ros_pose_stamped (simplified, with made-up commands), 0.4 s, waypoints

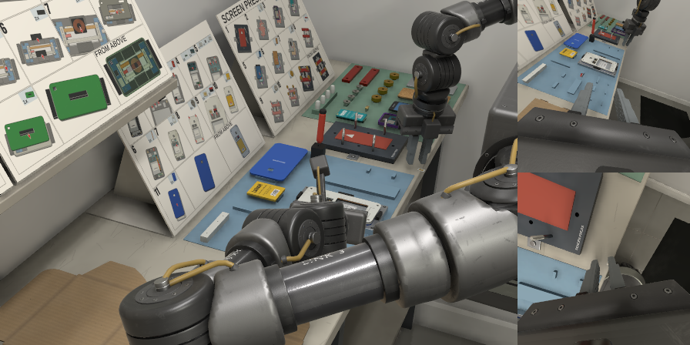R 349 -481 25, 9 -10 -99, -82 -58 -2, 17. L 360 9 144, 20 -88 -44, -98 -22 0, 40. Base. Camera 17 1048 823, 36 -79 -49, -90 -43 4
right_pose: {position: {x: 0.3492, y: -0.4806, z: 0.0254}, orientation: {x: 0.885, y: -0.460, z: 0.062, w: 0.022}}
right_gripper: {position: 0.0170}
left_pose: {position: {x: 0.3596, y: 0.0090, z: 0.1441}, orientation: {x: 0.661, y: -0.531, z: 0.414, w: 0.330}}
left_gripper: {position: 0.0398}
base: {forward: 0.0000, left: 0.0000, turn_left: 0.000}

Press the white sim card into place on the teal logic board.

right_pose: {position: {x: 0.3348, y: -0.4800, z: 0.0244}, orientation: {x: 0.982, y: -0.122, z: 0.143, w: 0.011}}
left_pose: {position: {x: 0.3591, y: 0.0091, z: 0.1442}, orientation: {x: 0.661, y: -0.531, z: 0.415, w: 0.330}}
